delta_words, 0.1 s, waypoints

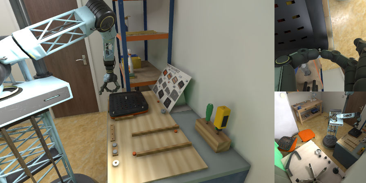R -254 512 1105, -5 100 1, -100 -5 7, 3, tips 0 -15 158, 30 95 176, 0 10 160, -30 95 176. Base. Camera 588, -2 43 90, 100 5 0

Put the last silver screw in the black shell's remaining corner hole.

R right 1 down 4 near 1 close 2t500505497i500500500m500491495r500500500 B501500500
